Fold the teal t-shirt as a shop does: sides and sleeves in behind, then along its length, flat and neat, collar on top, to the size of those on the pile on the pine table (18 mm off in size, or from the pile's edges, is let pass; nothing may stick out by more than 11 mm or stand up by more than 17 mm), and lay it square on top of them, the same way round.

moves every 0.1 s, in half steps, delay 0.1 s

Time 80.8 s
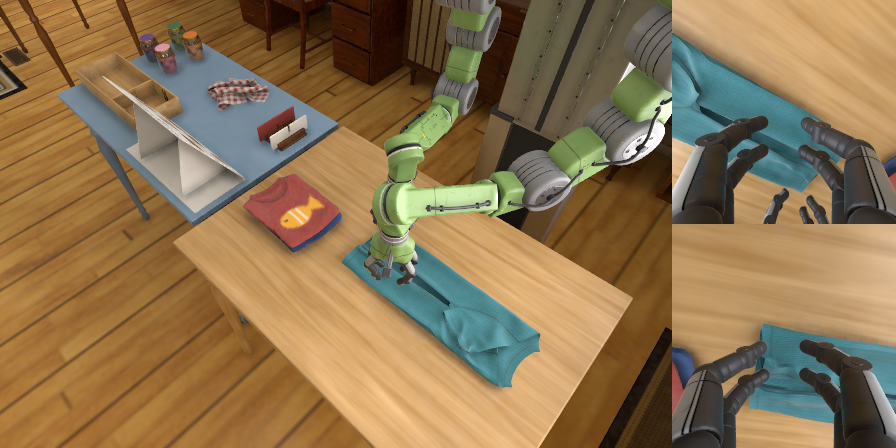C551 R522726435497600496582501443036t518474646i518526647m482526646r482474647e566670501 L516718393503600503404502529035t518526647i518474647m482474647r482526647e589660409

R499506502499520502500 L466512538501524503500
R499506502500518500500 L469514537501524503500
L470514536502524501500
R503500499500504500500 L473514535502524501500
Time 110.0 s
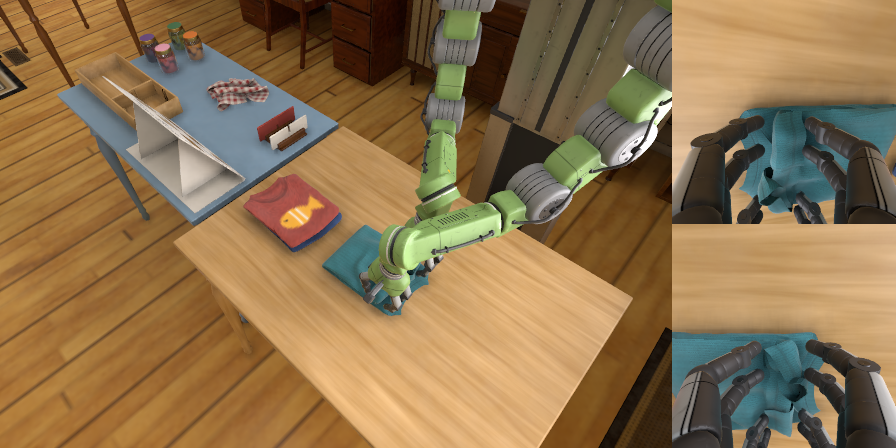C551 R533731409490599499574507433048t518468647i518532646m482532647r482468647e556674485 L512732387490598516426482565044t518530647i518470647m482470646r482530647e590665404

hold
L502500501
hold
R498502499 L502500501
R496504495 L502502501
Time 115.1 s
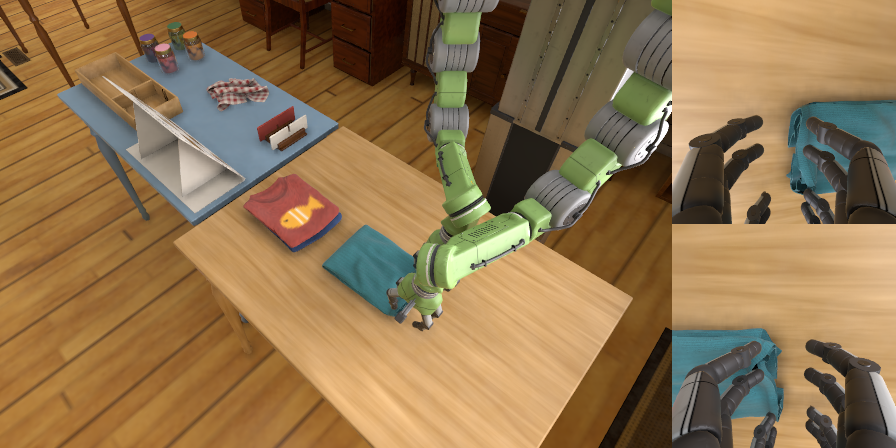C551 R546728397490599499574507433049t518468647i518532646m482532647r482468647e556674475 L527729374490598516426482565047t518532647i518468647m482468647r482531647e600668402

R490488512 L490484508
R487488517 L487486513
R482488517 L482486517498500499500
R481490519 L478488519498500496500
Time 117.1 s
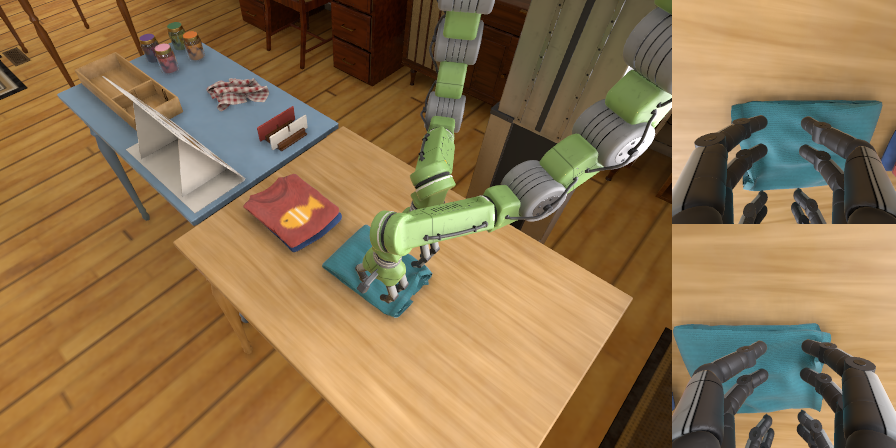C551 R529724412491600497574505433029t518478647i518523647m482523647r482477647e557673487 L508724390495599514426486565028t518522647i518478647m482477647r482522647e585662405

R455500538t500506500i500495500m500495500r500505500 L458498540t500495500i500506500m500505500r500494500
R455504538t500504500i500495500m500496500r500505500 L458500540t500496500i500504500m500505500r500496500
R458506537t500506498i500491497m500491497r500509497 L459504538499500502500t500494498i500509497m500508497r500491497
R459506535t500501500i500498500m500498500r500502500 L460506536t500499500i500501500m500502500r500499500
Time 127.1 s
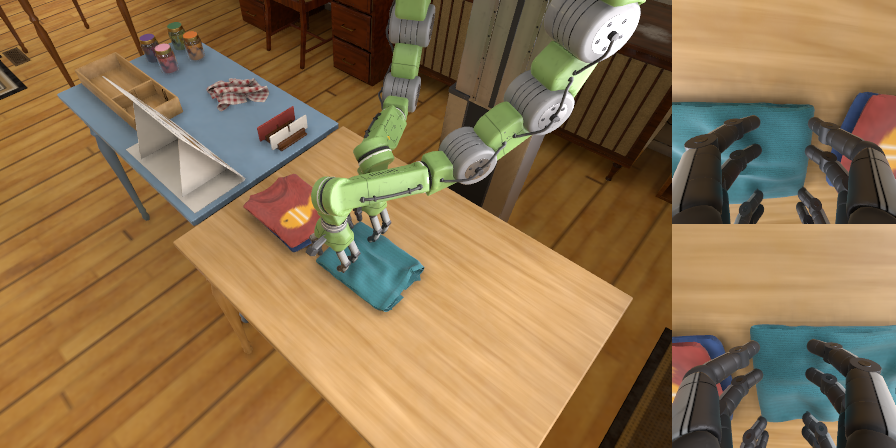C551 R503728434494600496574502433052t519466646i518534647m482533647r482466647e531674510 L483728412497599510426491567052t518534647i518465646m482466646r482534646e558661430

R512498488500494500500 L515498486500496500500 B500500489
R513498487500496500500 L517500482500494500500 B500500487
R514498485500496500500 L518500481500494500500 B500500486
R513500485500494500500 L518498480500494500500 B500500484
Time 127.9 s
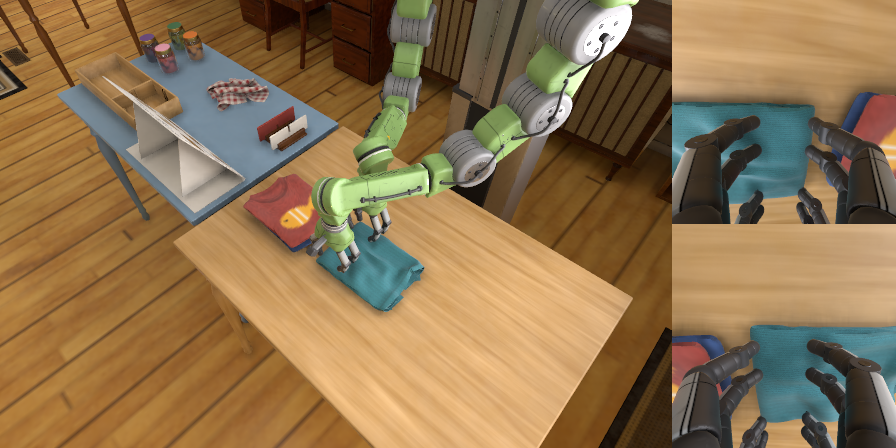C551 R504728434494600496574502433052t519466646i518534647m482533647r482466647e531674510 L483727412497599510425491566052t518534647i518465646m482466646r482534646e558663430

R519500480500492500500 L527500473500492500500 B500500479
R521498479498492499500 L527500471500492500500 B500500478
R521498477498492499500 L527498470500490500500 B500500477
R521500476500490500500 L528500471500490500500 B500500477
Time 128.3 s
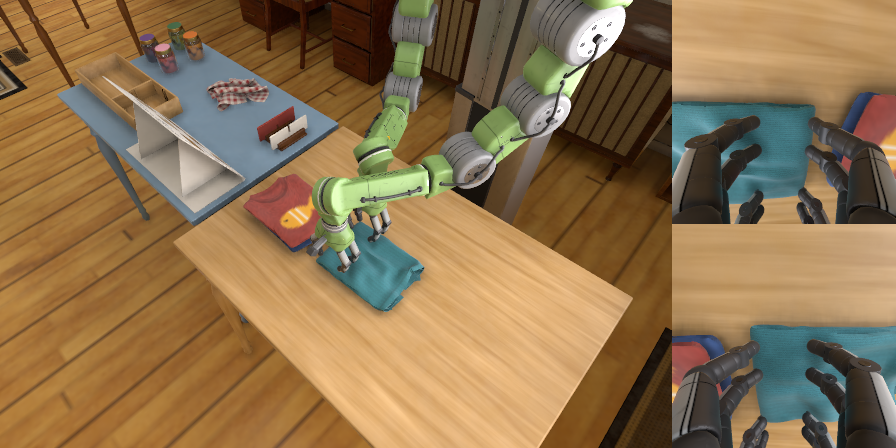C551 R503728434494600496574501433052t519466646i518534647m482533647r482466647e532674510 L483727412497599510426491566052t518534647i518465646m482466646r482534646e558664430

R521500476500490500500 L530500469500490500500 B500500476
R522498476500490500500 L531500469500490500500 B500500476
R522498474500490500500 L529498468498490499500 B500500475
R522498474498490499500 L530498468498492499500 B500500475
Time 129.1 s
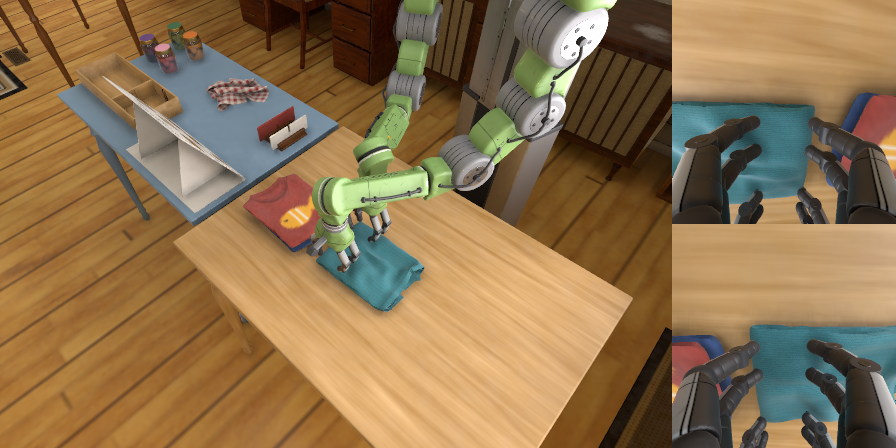C551 R503728434494600496574502433052t519466646i518534647m482533647r482466647e534672509 L483728412497599510426491566052t518534647i518465646m482466646r482534646e558667431

R523498475498490500500 L530500470500490500500 B500500476
R522500476500490500500 L529500470498490500500 B500500476
R521498478500490500500 L529498469498492500500 B500500476
R520498479500492500500 L528498471500492498500 B500500477
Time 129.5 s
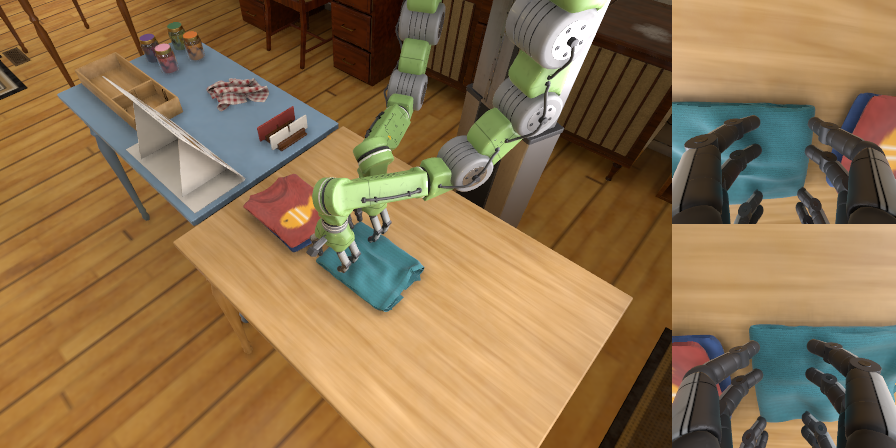C551 R503728434494600496574501433052t519466646i518534647m482533647r482466647e535672509 L483728412496599510425491566052t518534647i518465646m482466646r482534646e558668432

R520498477500492500500 L527498472500490498500 B500500478
R519498479498490500500 L526500474498492500500 B500500479
R517500480498492500500 L526500475498492500500 B500500479
R518498482500492500500 L523500477500492500500 B500500480
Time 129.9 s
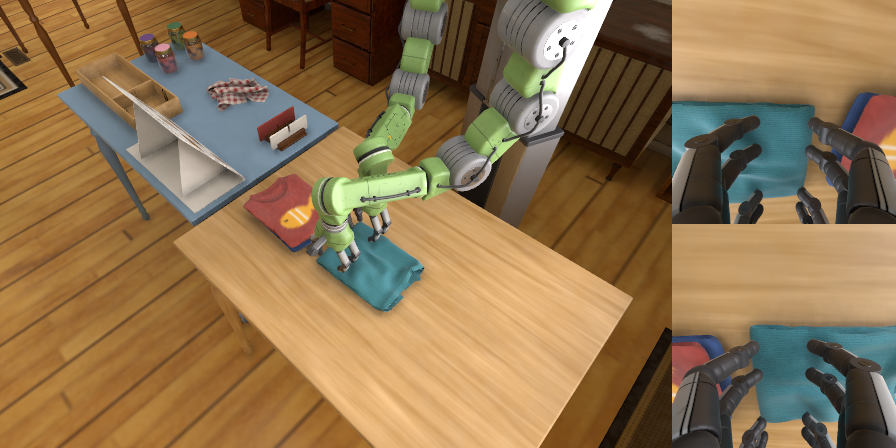C551 R503728434494600496575501433052t519466646i518534647m482533647r482466647e536671508 L483728412497599510426491566052t518534647i518465646m482466646r482534646e557669433

R518498482500492500500 L520498478500492500500 B500500482
R516500483500494500500 L520498478500494500500 B500500483
R513500485500494500500 L522498480500494500500 B500500484
R513498487498494500500 L519498483500494500500 B500500485
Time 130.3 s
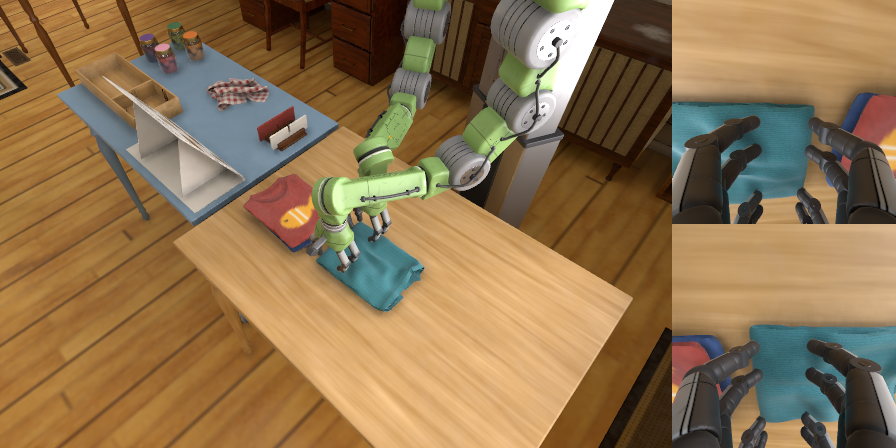C551 R503728434494600496574502433052t519466646i518534647m482533647r482466647e537670508 L483728412497599510426491566052t518534647i518465646m482466646r482534646e557669433

R513498489498494500500 L517498485498494500500 B500500487
R510498490 L515500487 B500500488
R510498490500496500500 L512500488500496500500 B500500489
R508498492500496500500 L510498488500496500500 B500500491
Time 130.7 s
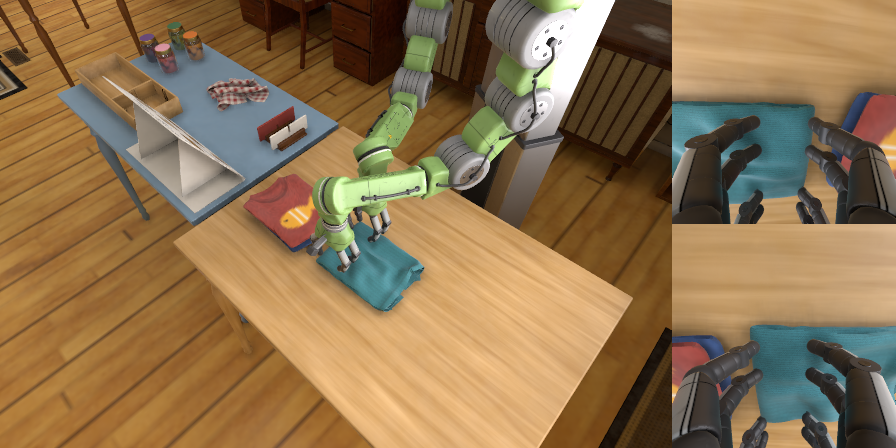C551 R503728434494600496574501433052t519466646i518534647m482533647r482466647e537670508 L483728412497599510426491567052t518534647i518465646m482466646r482534646e557669434

R506498494 L510498492 B500500493
R506498496500498500500 L508498494500498500500 B500500494
L506498496 B500500496
R504500500 B500500497
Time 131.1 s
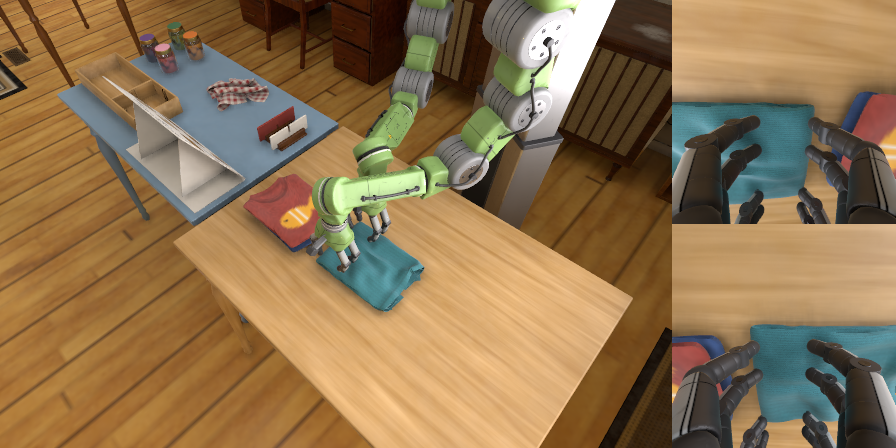C551 R503728434494600496574501433052t519466646i518534647m482533647r482466647e538669508 L483727412497599510426491567052t518534647i518465646m482466646r482534646e557669434

hold
hold
Rm500501500 Lt500501500m500499500r500501500
R502500502t500498500i500502500m500503500r500498500 L502500502t500502500i500499500m500498500r500502500
R502504504 L502504502498500500500
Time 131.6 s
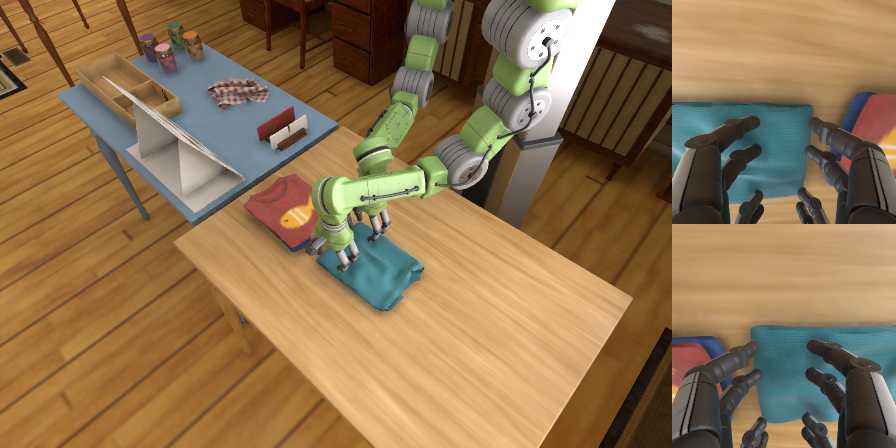C551 R503728435494600496574501433052t519466646i518534647m482533647r482466647e538669508 L482727412497599510426491567053t518534647i518465646m482466646r482534646e556669435

R502506504i500502500 L502506502498500498500r500502500
R502506504500500498500 L500508502498500498500
R502508504 L500508502498500498500
R502510504498500498500 L502510502498500498500
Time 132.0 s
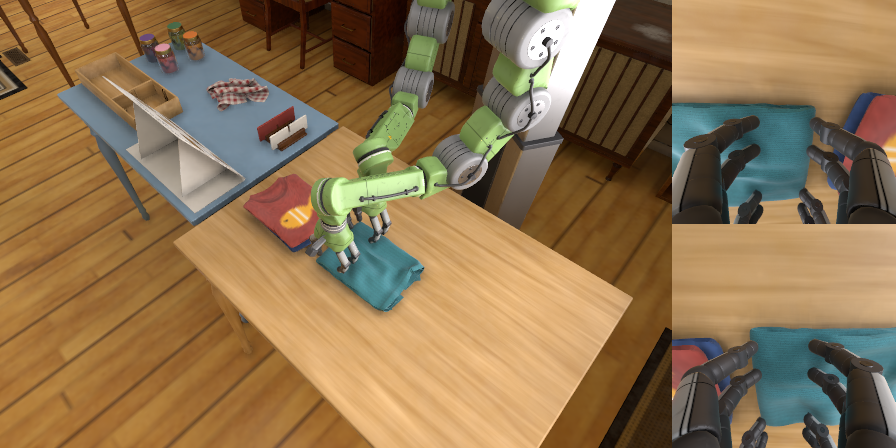C551 R504729435495600496574501433056t519464646i518535647m482536647r482465647e538669508 L483729412498600509426492567055t518536647i518465646m482464646r482536646e556670435

R502510504 L502510500496500498500
R502510504 L500510500
R502510504500498498500 L500512502
R500510502 L502512504498500498500
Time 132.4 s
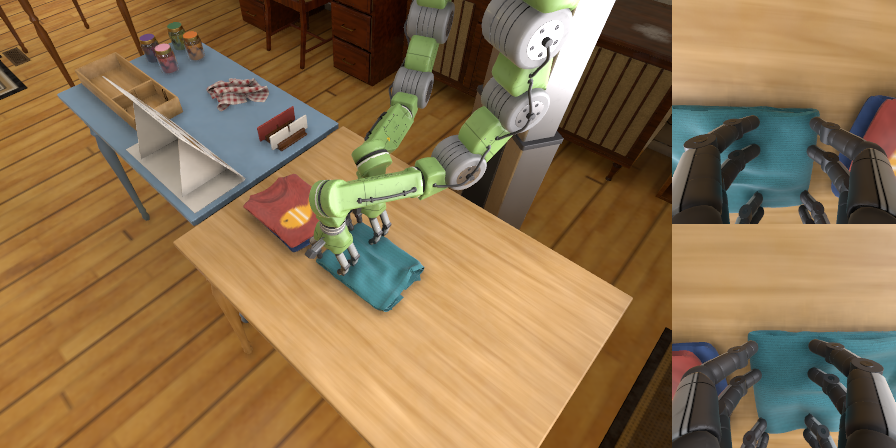C551 R504732435496600495574500433056t519464646i518536647m482536647r482465647e538670509 L482732412499600507426495567055t518536647i518465646m482464646r482536646e555670435

R500510502 L502512502496500498500
R502512504 L500510502
R502510504498500498500 L502510502498500500500
R502508504 L502508502498500498500i500499500
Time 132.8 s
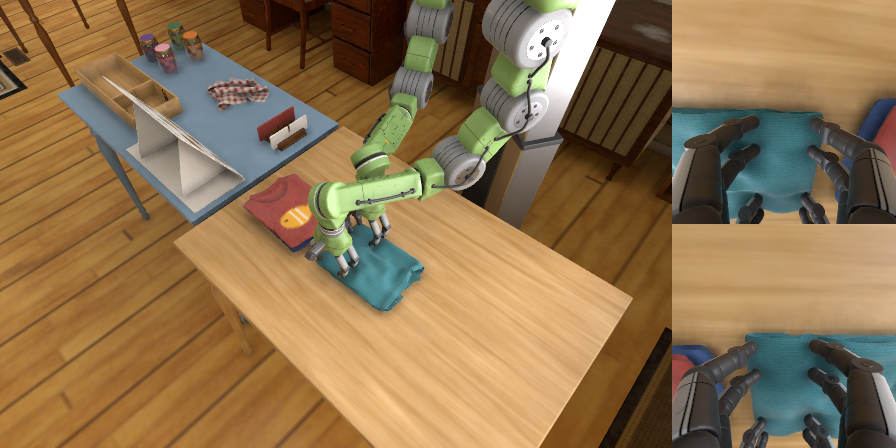C551 R504734435497600495574499433056t519464646i518536647m482536647r482465647e538670508 L482734412500600506426496567055t518536647i518465646m482464646r482536646e555670435

Rr500499500
R500506502
hold
Li500499501m500500501
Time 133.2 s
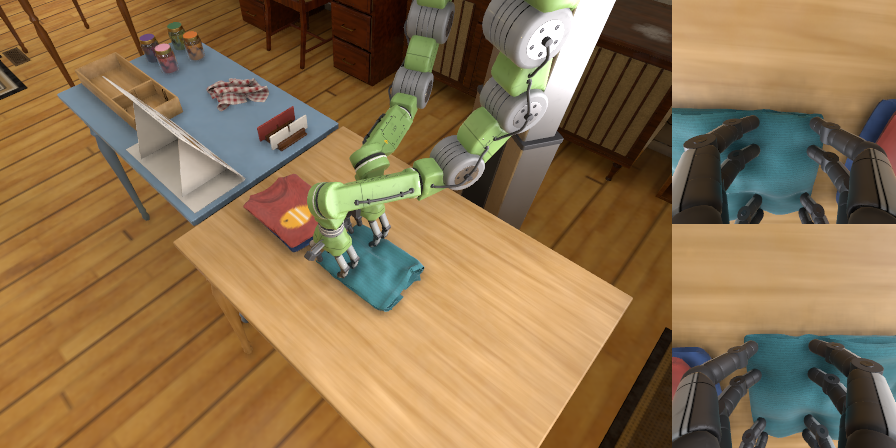C551 R504735435498600494574498433056t519464646i518536647m482536647r482465647e537670509 L482735412501600505426498567055t518536646i518465646m482464646r482536646e554670435

R502504504t500501500i500498500m500498500r500501500 Lt500499501i500501501m500501501r500499501
Rt500505500i500495500m500495500r500505500 Lt500495500i500505500m500505500r500495500
Lm500505500
Rt500505500i500495500m500495500r500505500 Lt500494500i500505500m500505500r500495500
Rt500505500i500495500m500495500r500505500 Lt500495500i500505500m500505500r500495500
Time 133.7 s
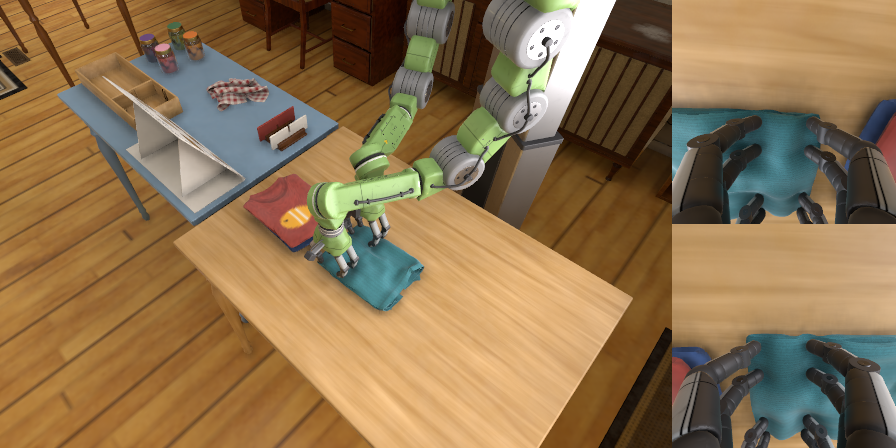C551 R504735435498600494574498433048t519468646i518532647m482534647r482468647e537670509 L482735412501600505426498567048t518532647i518468646m482466646r482532647e554670435

Rt500505500i500495500m500495500r500505500 Lt500495500i500505500m500505500r500495500
Rt500505500i500495500m500495500r500505500 Lt500495500i500505500m500505500r500495500
Rt500505500i500495500m500495500r500505500 Lt500495500i500505500m500505500r500495500
Rt500505500i500494500m500495500r500505500 Lt500495500i500505500m500505500r500495500
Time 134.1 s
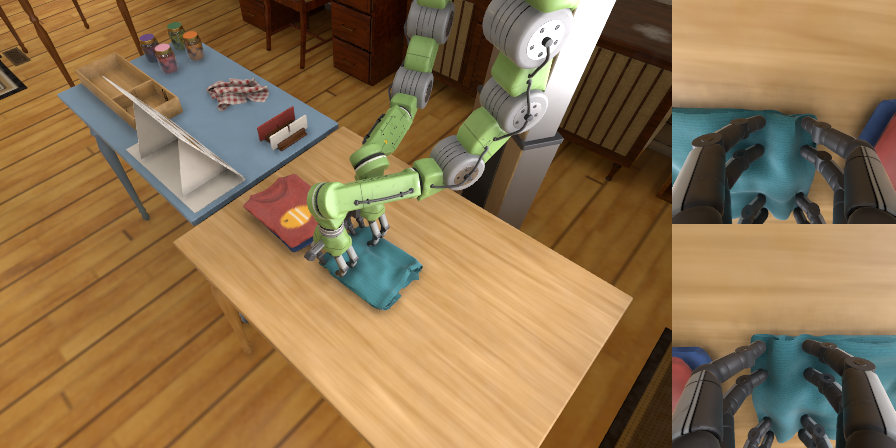C551 R504735435498600494574498433038t519473647i518528647m482530647r482472647e537670509 L482735412501600505426498567037t518525647i518472647m482470646r482527647e554670435

Rt500505500i500494500m500494500r500505500 Lt500494500i500505500m500505500r500495500
Rt500505500i500494500r500505500 Lt500494500i500505500m500505500r500495500
Rt500505500i500494500m500494500r500505500 Lt500494500i500505500m500505500r500495500
Rt500505500i500493500m500494500r500506500 Lt500494500i500505500m500505500r500494500
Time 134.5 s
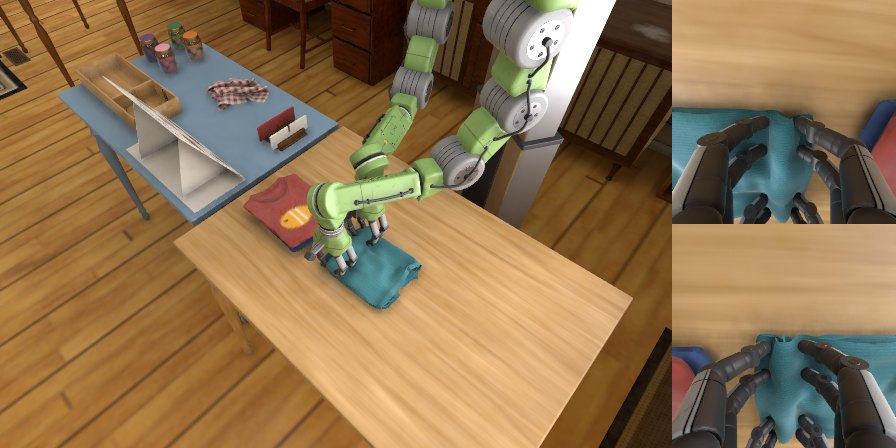C551 R504735435498600494574498433028t519479647i518523647m482527647r482476647e537670509 L482735412501600505426498567027t518519647i518476647m482473647r482522647e554670435

Rt500505500i500493499m500494499r500506500 Lt500494500i500506500m500505500r500494500
Rt500505500i500492499m500493499r500506499 Lt500494500i500506500m500505500r500494500
Rt500505500i500492499r500507499 Lt500493499i500506499m500505500r500493499
Rt500506499 Lt500493499i500507499m500505500r500493499
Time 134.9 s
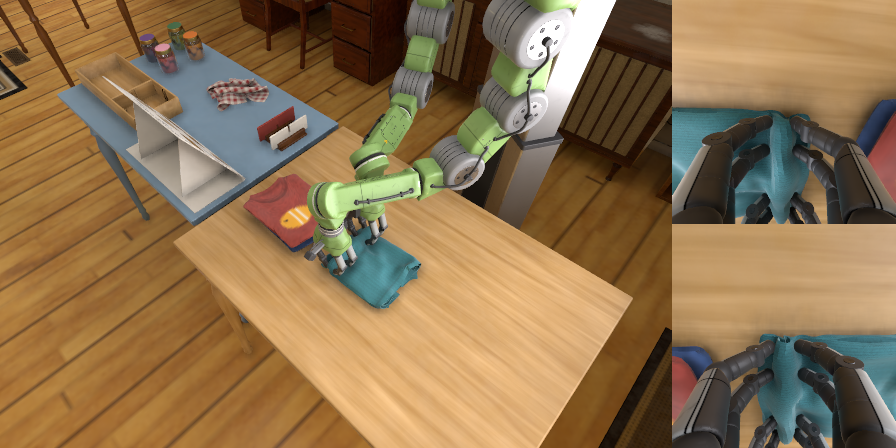C551 R504735435498600494574498433018t519484647i518518648m482522647r482481647e537670509 L482735412501600505426498567016t518512647i518480647m482477647r482517647e554670435

Rt500506500i500495499m500494500r500506500 Lt500493499i500507499m500506500r500493499
Rt500506500i500497499r500506500 Lt500494499i500507499r500494499
Rt500501500m500494500r500506500 Lt500493499i500502499m500506499r500494499
Rt500501499m500493499r500508499 Lt500498499i500502499m500507499r500494499
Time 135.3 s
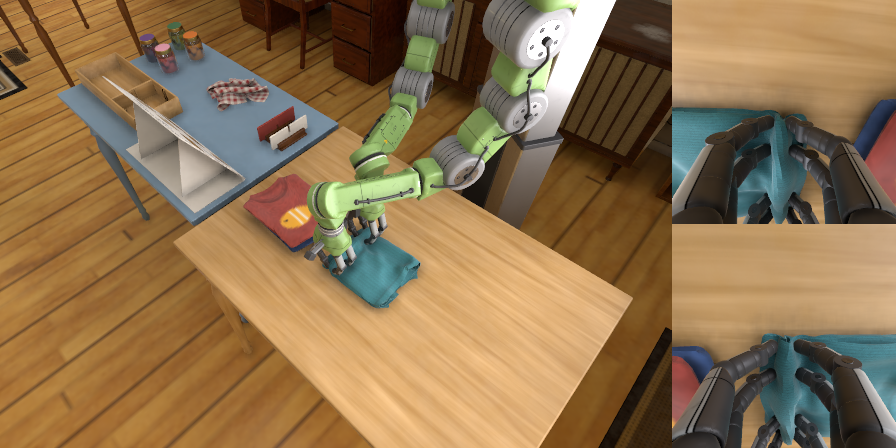C551 R504734435498600494574498433015t519487648i518518648m482521648r482483648e537670509 L482735412501600505426498567010t518508647i518482648m482479647r482513647e554670435

Rm500492499r500508499 Lr500494499
Rt500507497i500491497m500492497r500509496 Lm500507499r500494499
Rt500518492i500476489m500477490r500523488 Lm500501499r500493499
Rt500526486i500463479m500465480r500535478 Li500502499
Rt500526485i500463477m500463478r500536477 Lt500491496i500514495m500514495r500487494
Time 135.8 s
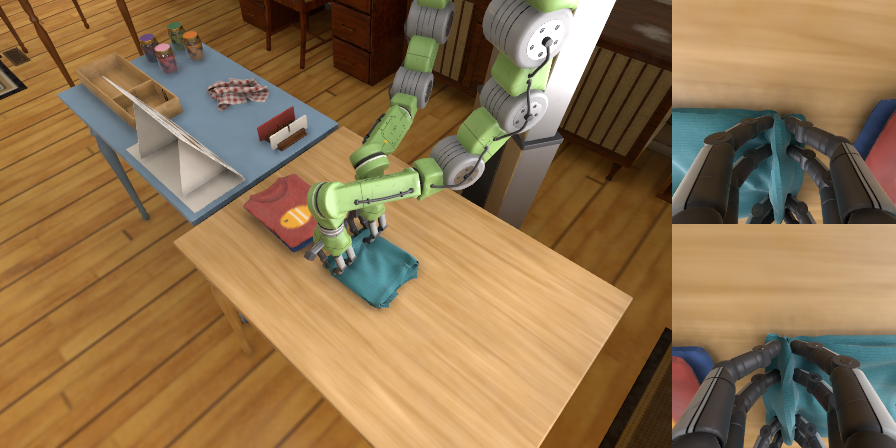C551 R504735435498600494574498433006t519492645i518513646m482514645r482491645e537670509 L482735412501600505426498567011t518508647i518481647m482480647r482510648e554670435

Rm500466479r500533478 Lt500481490i500528487m500529487r500473484
Rr500533479 Lt500474483i500540477m500540477r500463474
Lm500538478
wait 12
R502504504 L502502500
hold
hold
R504502504
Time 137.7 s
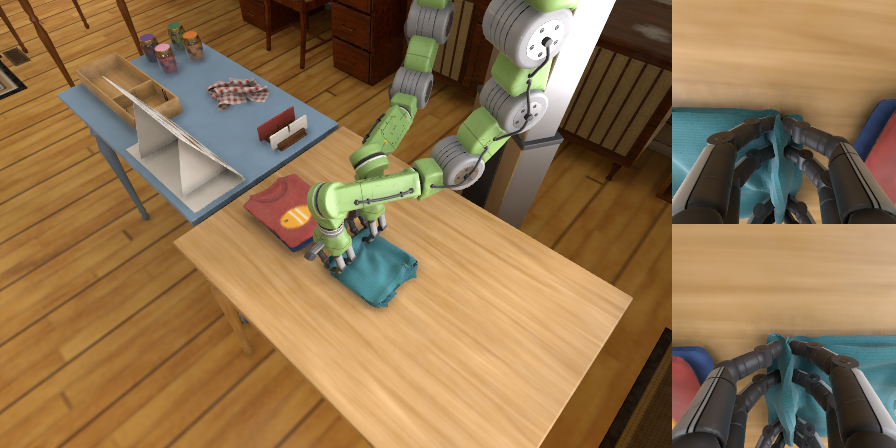C551 R504734435498600494574498433003t519493645i518512645m482513645r482492644e537670509 L482735412501600505426498567002t518504645i518486645m482485645r482506645e554670435

L502500500
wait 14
R502498504 L502496502
R502492504 L502490502
R502486504 L500486500
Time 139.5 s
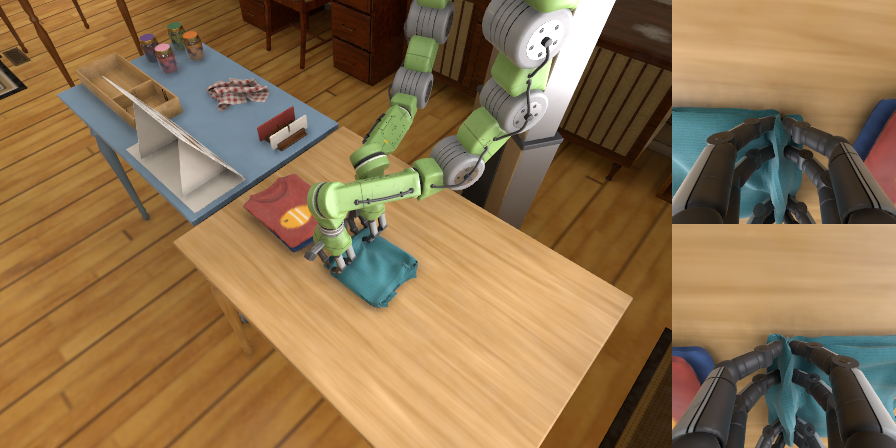C551 R504734435498600494574498433003t519493645i518512645m482513645r482492644e538670509 L483734412501600505426498567002t518504645i518486645m482485645r482506645e555670435

R502484502 L500482500
R502480502 L500478502
R502478502 L500476502
R500476502 L500476502
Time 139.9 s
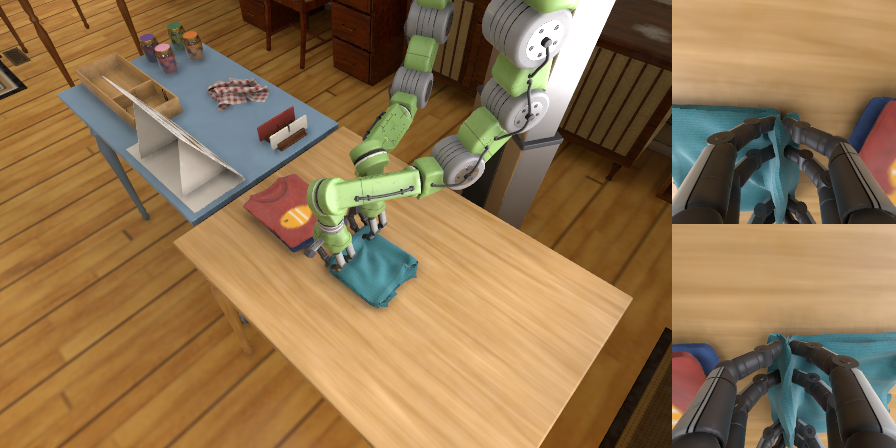C551 R504730435498600495575498433003t519493645i518512645m482512645r482492644e538670509 L482730412501600505426498567002t518504645i518486645m482485645r482506645e555669435

R500476504 L500476502
R500476504 L500474502502500500500
R500476504 L500474502
R502476502 L500474502
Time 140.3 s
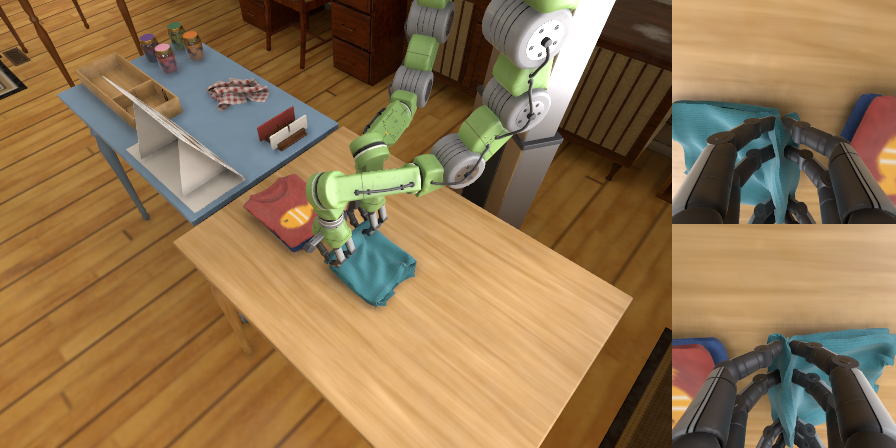C551 R503725436498600495574498433003t519493645i518512645m482512645r482492644e538669509 L482725412501600506426497567002t518504645i518486645m482485645r482506645e554668434

R502474502498500500500 L500474502
R500476502 L500476502
R500478504 L500478502
R500480504 L500480502
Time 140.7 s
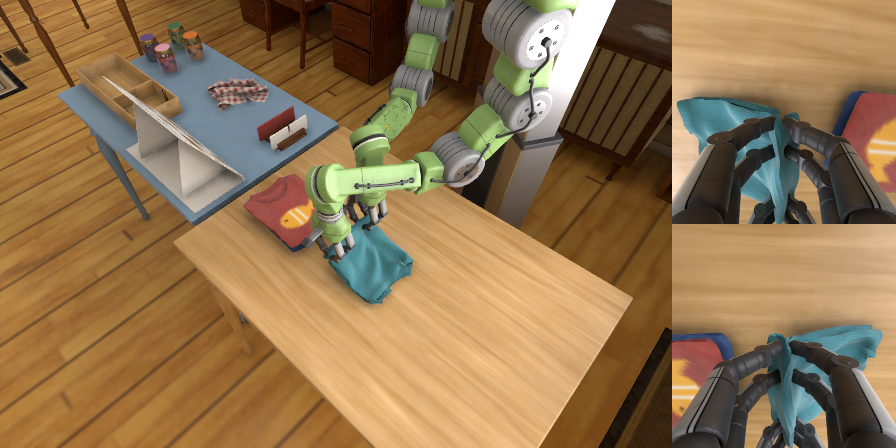C551 R503721436498600494574497433003t519493645i518512645m482512645r482492644e537669509 L482721412501600506426497567002t518504645i518486645m482485645r482506645e554667434

R502482504 L500480502
R502484502 L500482502
R502486502 L502486502
R500490502 L502490502
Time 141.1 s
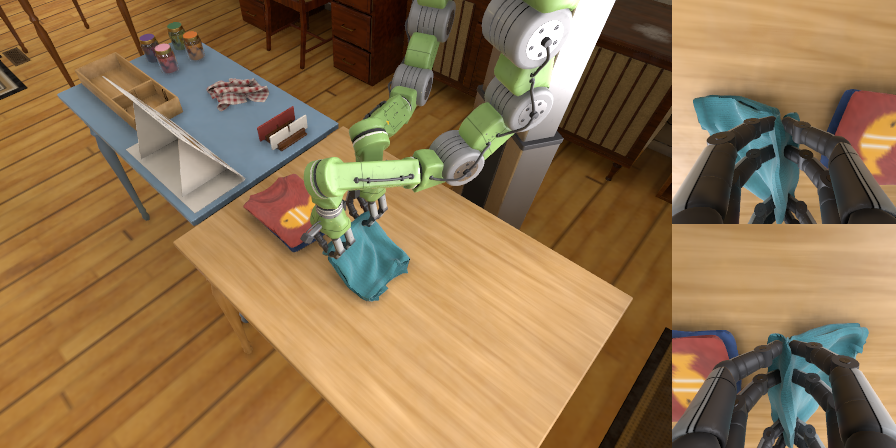C551 R503717436498600494575497433003t519493645i518512645m482512645r482492644e537668509 L482717412501600506426497567002t518504645i518486645m482485645r482506645e553666434

hold
R502498502
hold
hold
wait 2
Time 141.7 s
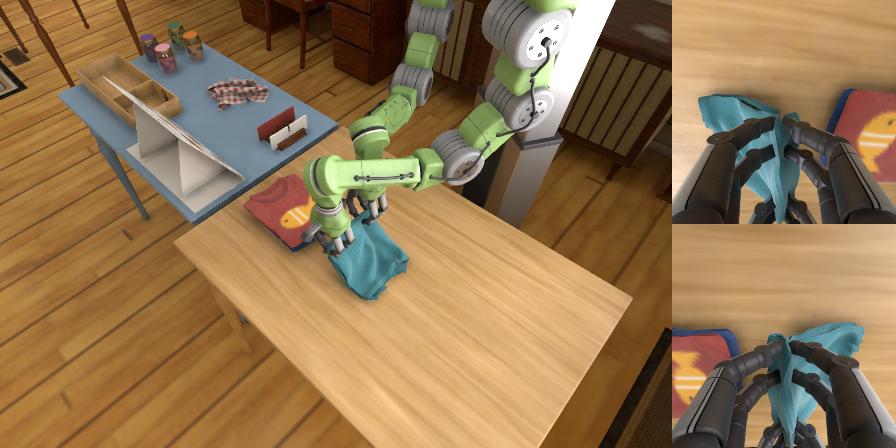C551 R503716436498600494574498433003t519493645i518512645m482513645r482492644e537668508 L482716412501600506426497567002t518504645i518486645m482485645r482506645e553666434

R500492502 L500492502
R500486502 L500486502
R500482504 L498480502502500500500
R500478504 L498476504
R500474504500500502500 L498472502
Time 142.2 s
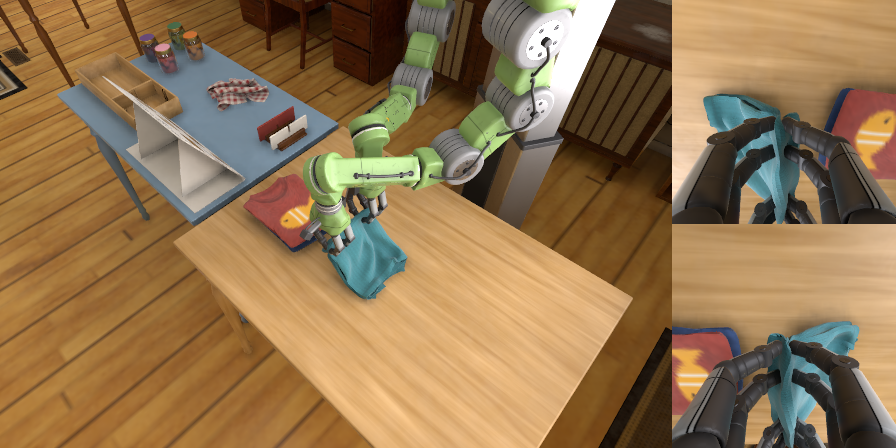C551 R503714436498600494574497433003t519493645i518512645m482512645r482492644e537667508 L482714412501600506426497567002t518504645i518486645m482485645r482506645e553665434

R500470504 L500470502500500502500
R500468504 L498468504
R498464504 L498464504
R496462506 L496460504
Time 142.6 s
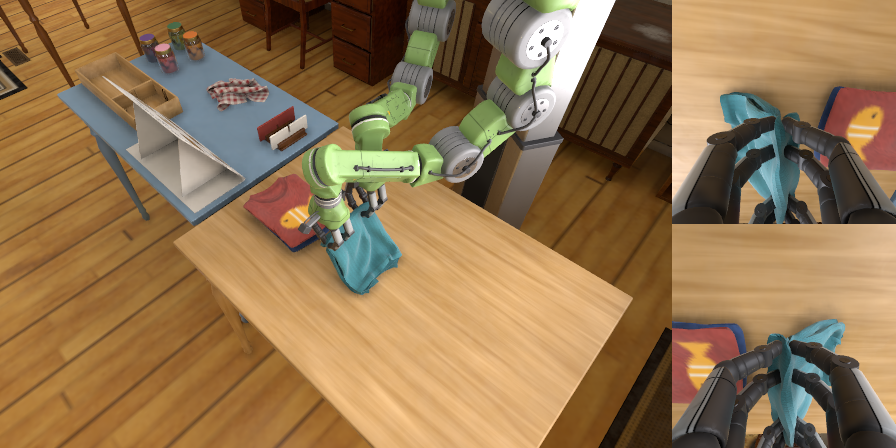C551 R502708436497600493574498433003t519493645i518512645m482512645r482492644e537665508 L481708413500600507426495567002t518504645i518486645m482485645r482506645e552663434

R496460506502502502500 L496458504502500502500
R494456506 L494456506
R494454506500500502500e496490494 L492452506e490466498
R492452508500500502500e496500496 L490450508500500502500e490460498
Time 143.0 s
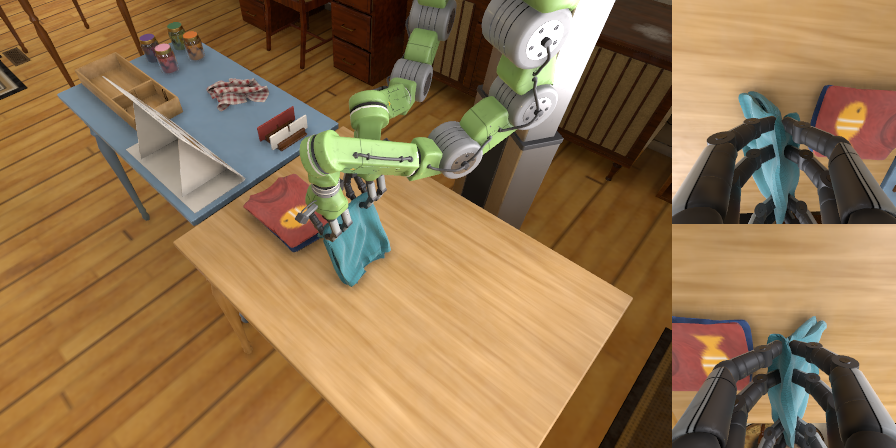C551 R501699437496600494574499433003t519493645i518512645m482513645r482492644e536662506 L480699413499600508426494567002t518504645i518486645m482485645r482506645e551659433

R490450510502502502500e494502492 L488450510e490460498
R484452512504502502500 L484452514502502504500
R480454514 L480454518
R476458520502500504500 L474456520502500504500
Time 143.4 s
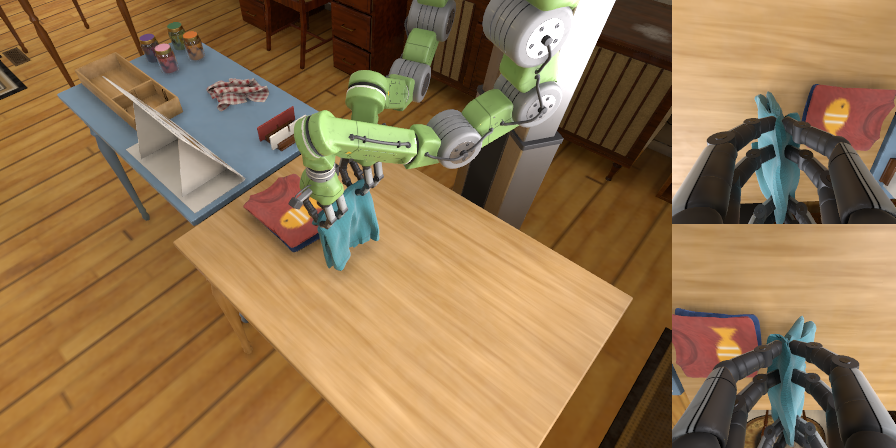C551 R498689438494600494574501432003t519493645i518512645m482512645r482492644e534660504 L477689415497600508426492567002t518504645i518486645m482485645r482506646e548651433

R472458526 L470458524502500504500
R466464530502502504500 L466462530504502506500
R462468532502502504500 L462466534
R460474534502502504500 L458474534502500506500
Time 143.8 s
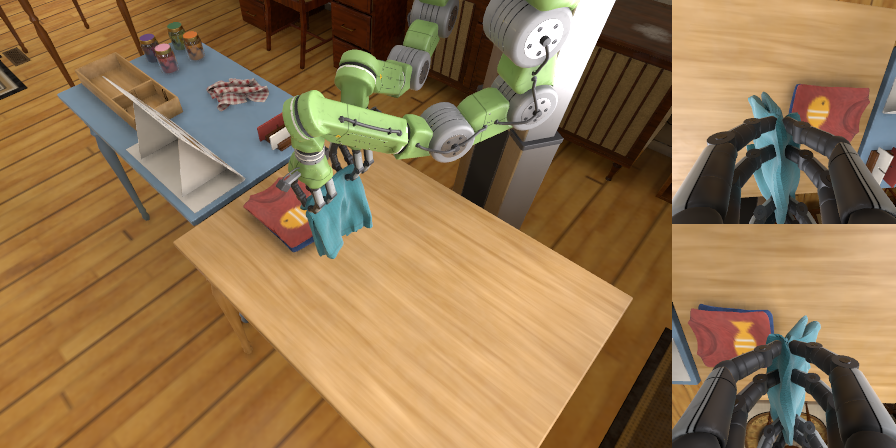C551 R492681443492600496573503432003t519493645i518512645m482512645r482492644e532652506 L470681420494599510427489568002t518504645i518486645m482485645r482506646e543646433

R458478536502502504500 L456478536502500506500
R458484538502502506500 L456484538502502506500
R458490540 L456488540502502506500
R458494540500502504500 L456492542502500506500
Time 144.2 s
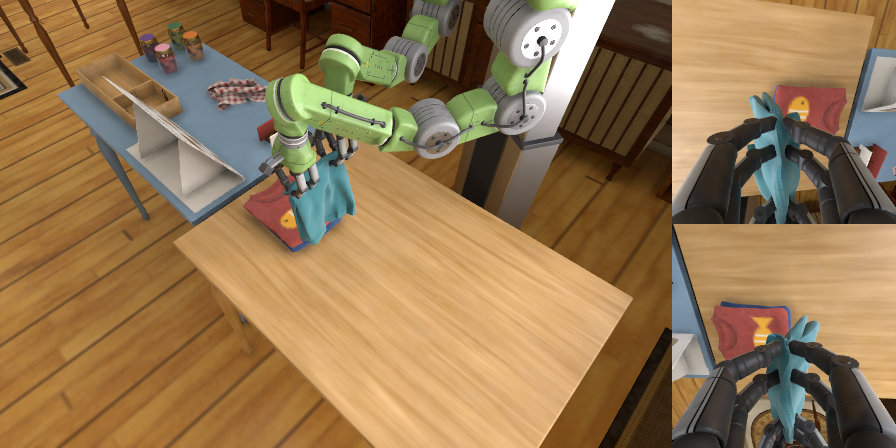C551 R482676452488599497572506431003t519493645i518512645m482512645r482492644e530649509 L460676428491599512428485568002t518504645i518486645m482485645r482506646e534645434

R456496540500502504500 L456494542502500508500
R458498540502502506500 L458498540
R458498542 L458498540502502506500
R458500542502502504500 L458498540502502506500
